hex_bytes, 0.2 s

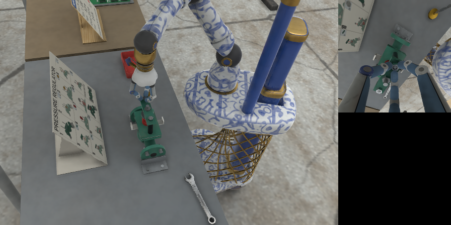R -38 840 799, -1 100 0, 97 1 25, 15, tips 0 -15 146, 15 8 147, -13 7 145. Base. Camera 1063, 5 76 65, 100 -7 0

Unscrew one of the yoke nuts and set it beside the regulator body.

7FF7F9803802809D1FDD38007E480280E8128037E180F800800800800
